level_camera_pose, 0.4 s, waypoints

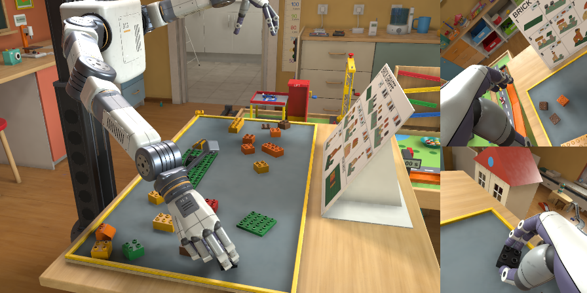R 3 488 605, 44 90 -6, 28 -20 -94, 30, tips 15 24 125, 24 69 126, 7 68 125, -10 40 66, -22 39 59. L 106 180 1301, 0 100 0, -97 0 25, 96, tips 15 12 123, 21 -106 124, 4 -106 125, -13 -107 122, -28 -104 102. Camera 517, -1 40 91, 100 1 0
R501622401544590494528480406030t500500500i500500500m500500500r500500500l500500500 L527545575500600500403500525096t500500500i500500500m500500500r500500500l500500500

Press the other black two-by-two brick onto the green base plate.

R501622401544590494528479406011t503530489i498485496m499486495r500500497l501500497
